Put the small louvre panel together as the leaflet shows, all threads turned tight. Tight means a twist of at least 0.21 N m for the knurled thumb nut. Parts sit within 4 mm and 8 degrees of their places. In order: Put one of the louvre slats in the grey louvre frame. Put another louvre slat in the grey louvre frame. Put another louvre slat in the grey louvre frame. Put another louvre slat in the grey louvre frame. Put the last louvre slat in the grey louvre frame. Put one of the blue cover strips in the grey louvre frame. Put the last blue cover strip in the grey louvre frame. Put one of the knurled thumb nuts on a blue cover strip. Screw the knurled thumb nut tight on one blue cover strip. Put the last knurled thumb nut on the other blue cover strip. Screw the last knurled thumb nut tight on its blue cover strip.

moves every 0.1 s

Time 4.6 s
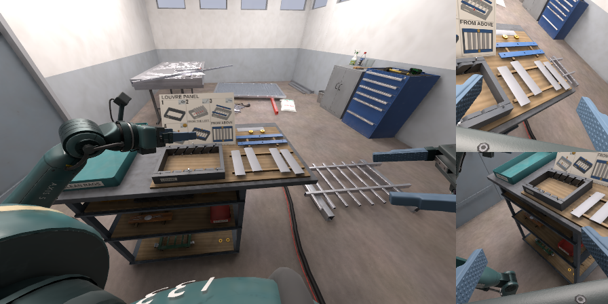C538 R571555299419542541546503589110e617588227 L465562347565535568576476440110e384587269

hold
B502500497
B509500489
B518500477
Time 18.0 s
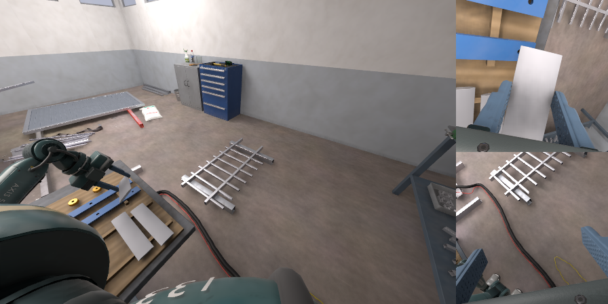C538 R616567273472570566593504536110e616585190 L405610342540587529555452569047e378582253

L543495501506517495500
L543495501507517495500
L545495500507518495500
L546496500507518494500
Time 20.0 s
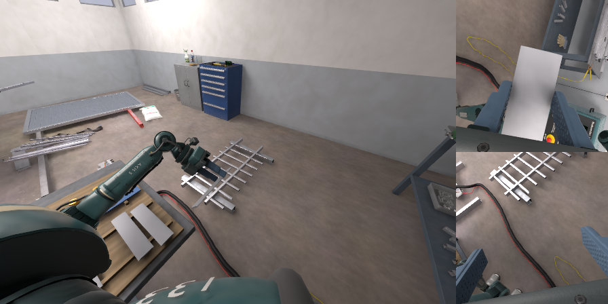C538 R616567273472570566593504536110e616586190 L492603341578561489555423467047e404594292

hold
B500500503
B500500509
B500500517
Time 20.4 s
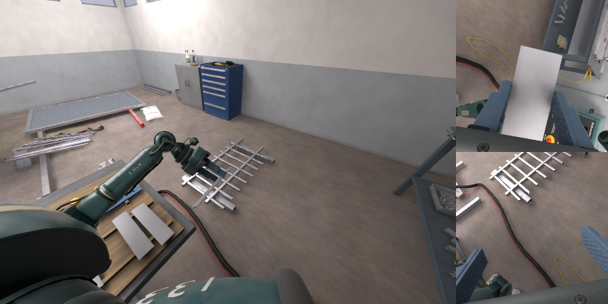C538 R616567273472570566593504536110e616586190 L492603341578561489555423467047e404594292

B500499525
B501499533
B501499540
B501500547
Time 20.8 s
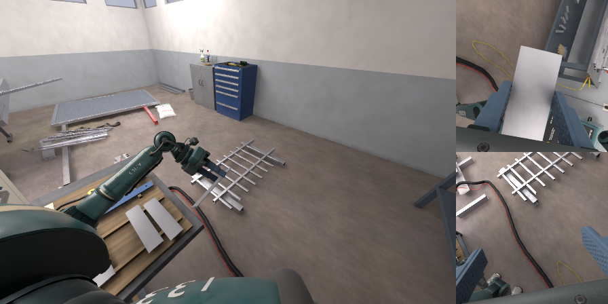C538 R616567273472570566593504536110e616586190 L492603341578561489555423467047e404594292

B501500553
B502499560
B502499565
B502499571
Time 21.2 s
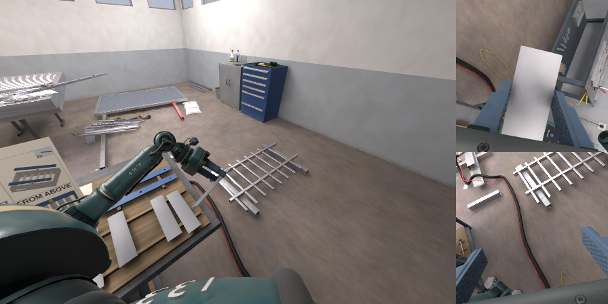C538 R616567273472570566593504536110e616585190 L492603341578561489555423467047e404594292

B502499575
B502499579
B502499581
B502499584
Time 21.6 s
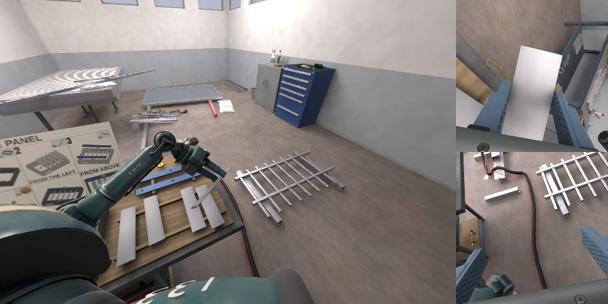C538 R616567273472570566593504536110e616585190 L492603341578561489555423467047e404594292

B502499587
B502499587
B502499588
B502499587
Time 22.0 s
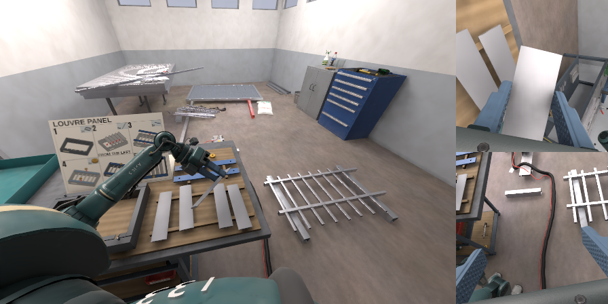C538 R616567273472570565593504536110e616585190 L492603341578561489555423467047e404594292

B502499586
B502498584
B502498581
B502499578
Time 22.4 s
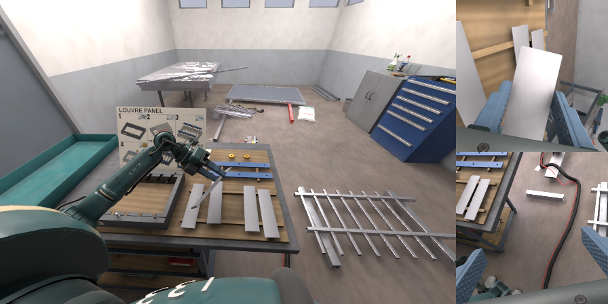C538 R616567273472570565593504536110e616585190 L492603341578561489555423467047e404594292

B502499574
B502499570
B502499564
B501500558
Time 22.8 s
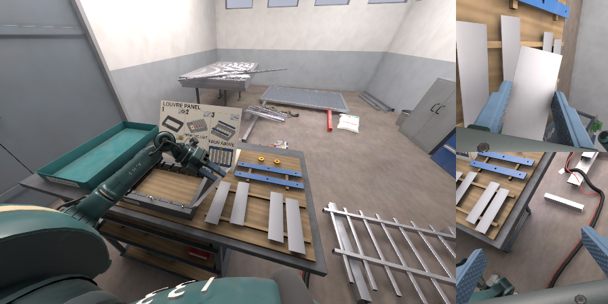C538 R616567273472570566593504536110e616585190 L492603341578561489555423467047e404594292

B501500552
B501499546
B501499539
B501499531
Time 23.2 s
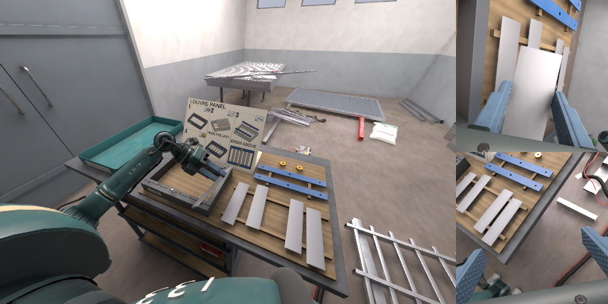C538 R616567273472570566593504536110e616585190 L492603341578561489555423467047e404594292

B501500523
B500500516
hold
hold
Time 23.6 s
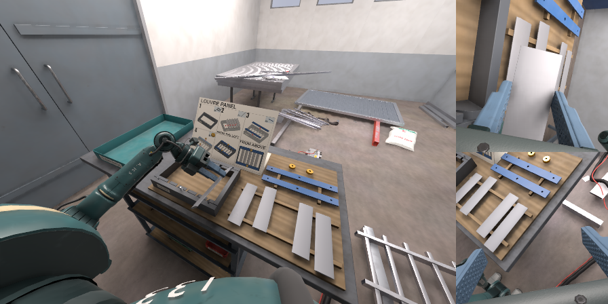C538 R616567273472570566593504536110e616586190 L492603341578561489555423467047e404594292

hold
hold
hold
L508506518502498500500
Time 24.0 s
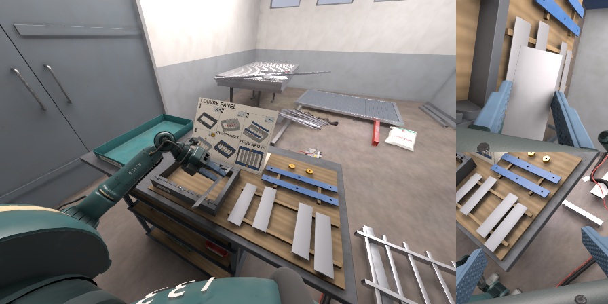C538 R616567273472570566593504536110e616586190 L492603341578561489555423467047e404594292

L516513535505497499500
L520519542505497499500
L517521538505497499500
L510524529
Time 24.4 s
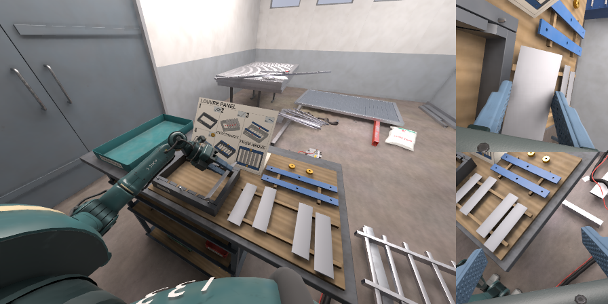C538 R616567273472570566593504536110e616586190 L499610356579561495556425464047e414596298

L503524520502499499500
L498518510
L496508503
L495503498
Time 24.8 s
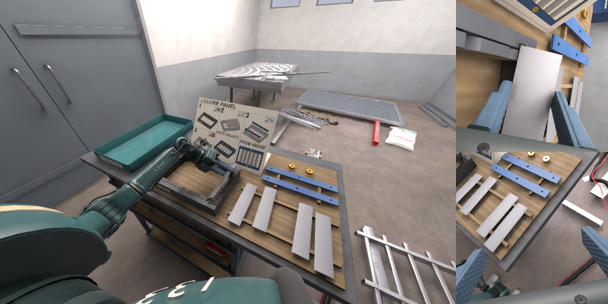C538 R616567273472570566593504536110e616586190 L499617361580560497555425464047e417597299

L495502496499499501500
L494506498497497502500
L492510502495496503500
L491512503496497502500
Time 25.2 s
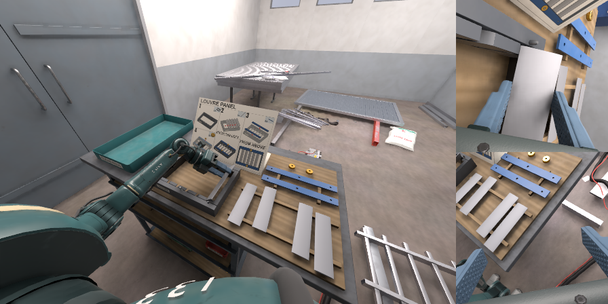C538 R616567273472570566593504536110e616586190 L497619361579561498557425467047e416597298

L490514505497498502500
L489518506
L492514506
L493509504
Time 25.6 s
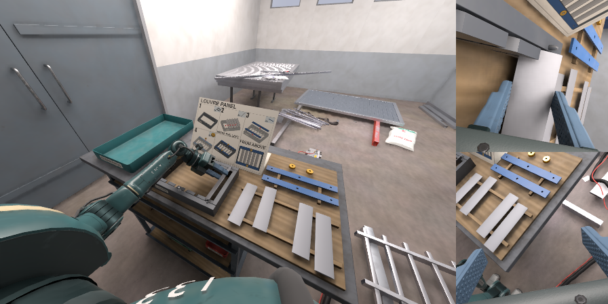C538 R616567273472570566593504536110e616586190 L493624363578562498559425470047e416597298

L494509503
L495507503
L497505502499500500510
L500502501499500500504
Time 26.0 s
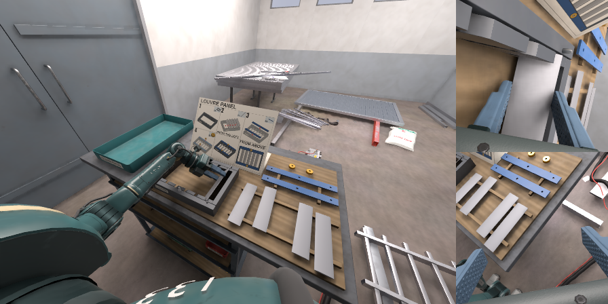C538 R616567273472570566593504536110e616586190 L491627364578562498559425471048e416597298

hold
hold
hold
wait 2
L494494500
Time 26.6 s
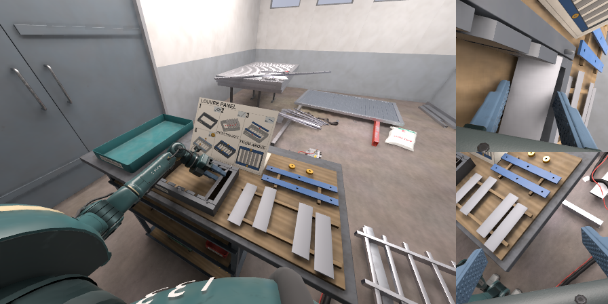C538 R616567273472570566593504536110e616586190 L491627364578562497559425471051e416597298

L488486500501500500505
L490472498501499501500e490494500
L500463494501500503500e492492503
L517466483503500506500e496494504
